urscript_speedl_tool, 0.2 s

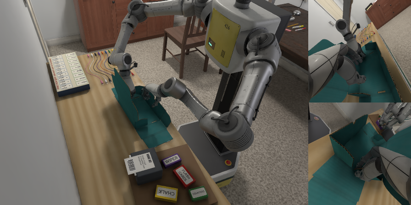R -130 892 964, -24 97 5, 49 16 -86, 0, tips 17 40 134, 24 54 134, 2 55 134, -11 47 60. L 2 792 840, -23 97 6, 65 20 -73, 47, tips 13 -19 134, 25 -81 135, 7 -82 136, -11 -43 71. Base. Camera 911, 2 69 72, 100 -3 0

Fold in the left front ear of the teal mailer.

speedl(in_tool([0.000, 0.003, -0.001, 0.00, 0.00, 0.00]), a=5) # right
rq_move(255) # right
set_thumb([0.000, 0.000, 0.000]) # right
set_index([0.000, 0.000, 0.000]) # right
set_middle([0.000, 0.000, 0.000]) # right
set_ring([0.000, 0.000, 0.000]) # right
speedl(in_tool([0.088, 0.111, -0.059, 0.60, 0.01, -0.37]), a=5) # left
rq_move(150) # left
set_thumb([-0.001, 0.007, 0.002]) # left
set_index([0.003, -0.009, 0.000]) # left
set_middle([0.000, -0.001, 0.002]) # left
set_ring([0.005, 0.000, 0.004]) # left
set_base([0.000, 0.000, 0.00])
